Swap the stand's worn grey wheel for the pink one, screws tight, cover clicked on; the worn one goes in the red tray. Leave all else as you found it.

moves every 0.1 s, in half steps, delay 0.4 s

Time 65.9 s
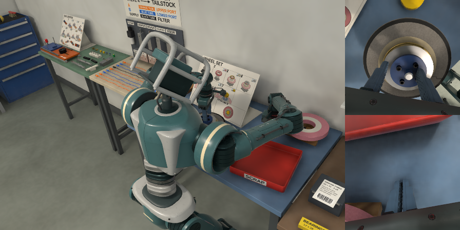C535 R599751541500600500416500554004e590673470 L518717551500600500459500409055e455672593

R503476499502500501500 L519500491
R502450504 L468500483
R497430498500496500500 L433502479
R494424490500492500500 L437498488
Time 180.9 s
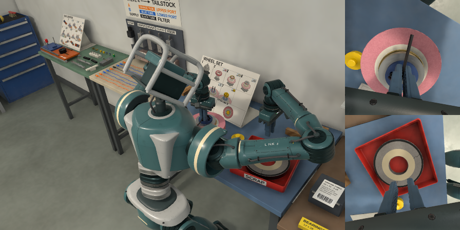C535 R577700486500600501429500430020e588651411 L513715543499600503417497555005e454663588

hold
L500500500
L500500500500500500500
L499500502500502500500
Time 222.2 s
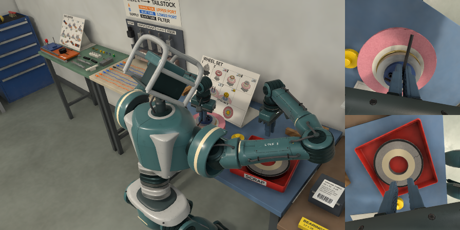C535 R577700486500600501429500430020e588651411 L512714542494599515417487554005e460658586

L490500508500528500500
L496500507500518500500
hold
hold
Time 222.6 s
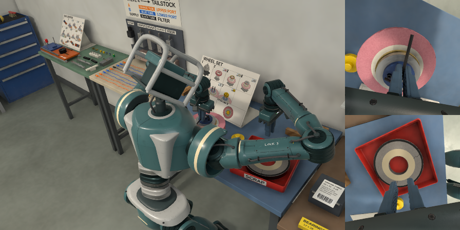C535 R577700486500600501429500430020e588651411 L510714543496599515425487564005e458657586

hold
L502500497500492500500
L503498495500486500500
L503492495500490500500
L503484499500496500500
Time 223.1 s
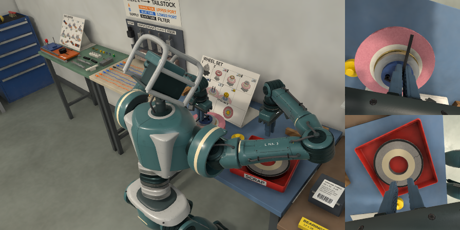C535 R577700486500600501429500430020e588651411 L510714544498599516432487572005e455657587

L504482500500492500500
L508484498500482500500
L515490498500466500500
L521496496500450500500
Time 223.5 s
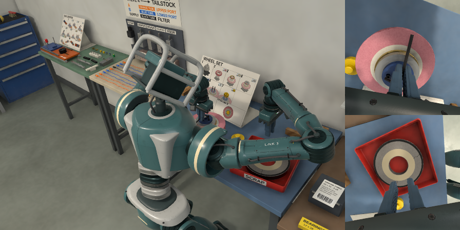C535 R577700486500600501429500430020e588651411 L510713543497599516427487567005e457656586

L524500496500444500500
L525502494500444500500
L526502495500444500500
L526500495499444497500e521494489
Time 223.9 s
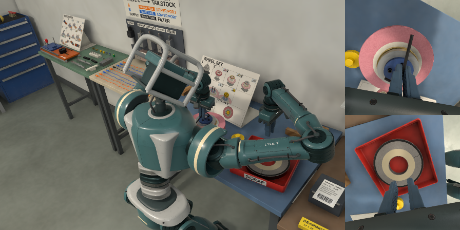C535 R577700486500600501429500430020e588651411 L513710543494599514415487551005e460655585

L525500494499442497500e518492490
L525500494500444500500e517494491
L525500494500448500500
L524500496500454500500
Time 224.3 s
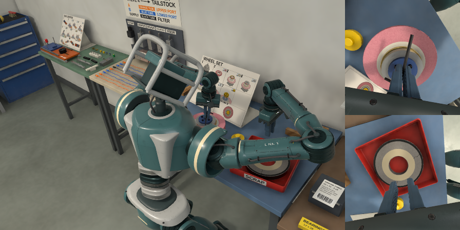C535 R577700486500600501429500430020e588651411 L518710541489599510401488510005e465655583

L513500498500472500500
L503500499
hold
hold
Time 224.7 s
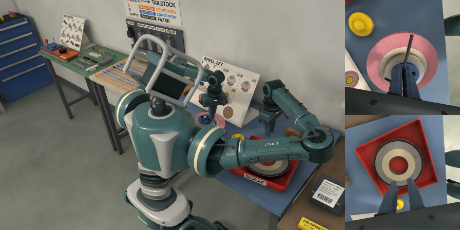C535 R577700486500600501429500430020e588651411 L523710540487599505404489474005e469654581

L502500501500496500500
L504502500500490500500
L506504501500488500500
L506504501500490500500
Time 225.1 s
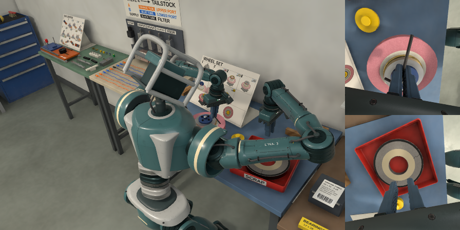C535 R577700486500600501429500430020e588651411 L525710540486599504408489462005e470654581

L503504499
L499504497500502500500
L497504498500504500500
L497504498500506500500
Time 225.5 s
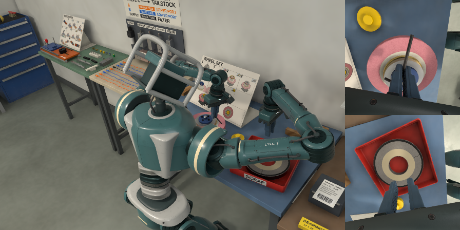C535 R577700486500600501429500430020e588651411 L526711540486599503411489455005e470654580

L497502501500506500500
L498502499500506500500
L497502498500506500500
L497504498500506500500
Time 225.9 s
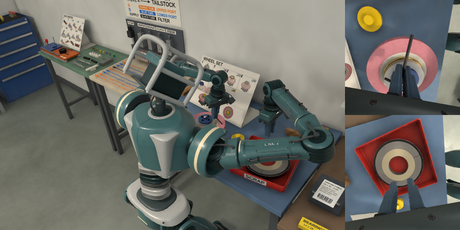C535 R577700486500600501429500430020e588651411 L526712540486599503411489456005e470655580

L497504501500506500500
L497502501500506500500
L498502499500506500500
L498502499500506500500
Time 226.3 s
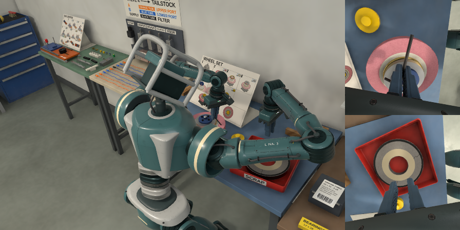C535 R577700486500600501429500430020e588651411 L525712539486599503409489460005e470655581

hold
hold
hold
L499500502
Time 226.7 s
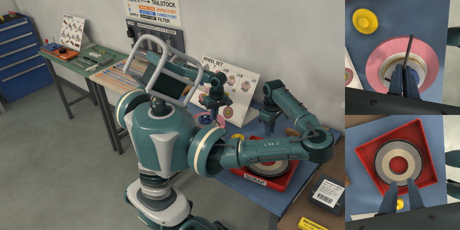C535 R577700486500600501429500430020e588651411 L525713539487599504407489465005e470656581

hold
L498500499
hold
L499500497
L501500498
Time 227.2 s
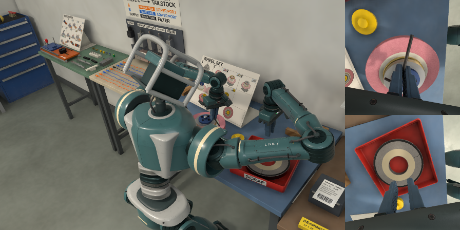C535 R577700486500600501429500430020e588651411 L524713539487599504407489466005e470656581

hold
L501500498
hold
hold
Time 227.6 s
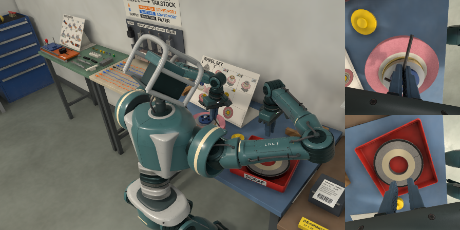C535 R577700486500600501429500430020e588651411 L524713539487599504407489466005e470656581

hold
L502500501
hold
L501500503
L501500503
L501500503500498500500
L502500501500494500500
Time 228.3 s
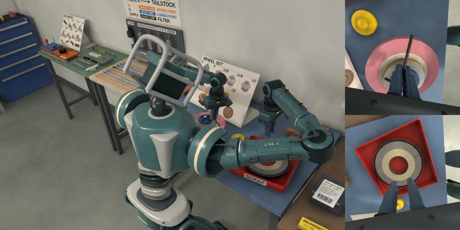C535 R577700486500600501429500430020e588651411 L525713539487599504407489466005e470656581

L502500501500494500500
L503500499500494500500
L504500500500494500500
L503502502500494500500
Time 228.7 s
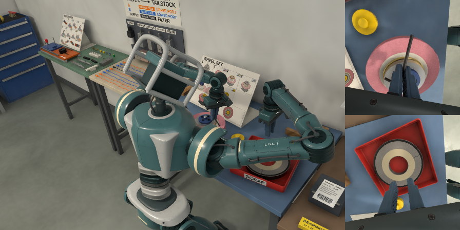C535 R577700486500600501429500430020e588651411 L525713539486599504407489465005e470656581

L502502501500494500500
L502500501500494500500
L502500501500494500500
L502500501500494500500
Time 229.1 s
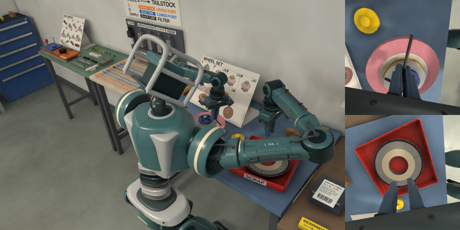C535 R577700486500600501429500430020e588651411 L525713540486599503409489460005e470656581

L502500501500494500500
L502500501
L498500499500506500500
L493500496500516500500
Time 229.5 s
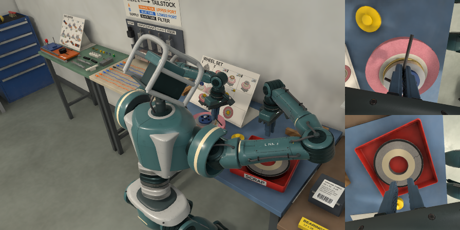C535 R577700486500600501429500430020e588651411 L526713540486599503411489456005e470656581

L491500495500520500500e497496501
L490500497500520500500e493496503
L490500497500518500500e493496503
L492500498500518500500e493496503
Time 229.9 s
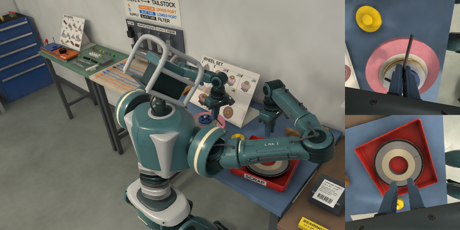C535 R577700486500600501429500430020e588651411 L526713540486599503410489458005e470656581

L491500499500520500500
L489500498500522500500
L488500497500522500500
L489500498500520500500
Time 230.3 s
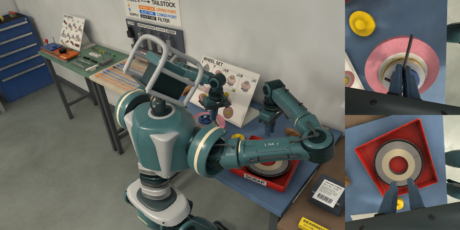C535 R577700486500600501429500430020e588651411 L523714539487599505404489473005e470655581

L494500499500512500500
hold
hold
L493500500500514500500
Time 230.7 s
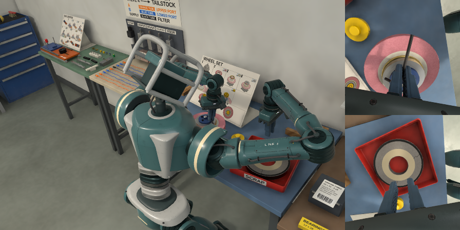C535 R577700486500600501429500430020e588651411 L521714538488599507401489489005e468656582

L487500499500528500500
L484500500498532499500
L486500501498528499500
L492500502500518500500
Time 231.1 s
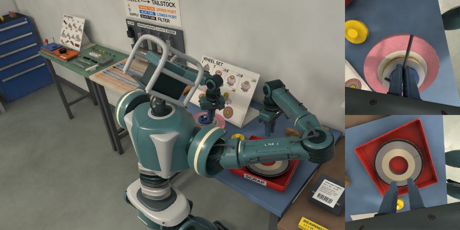C535 R577700486500600501429500430020e588651411 L521714538488599508401489492005e468656582

L497500501
hold
hold
L495500501500512500500
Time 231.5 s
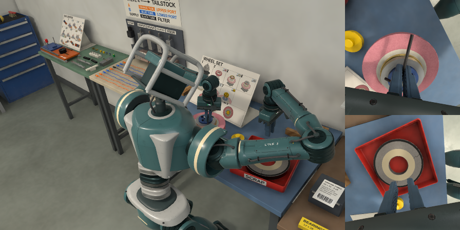C535 R577700486500600501429500430020e588651411 L517714539490599510402489515005e465656583

L487500502500526500500
L484500504500532500500e485494505
L485500505500530500500
L492500502500518500500
L497500501
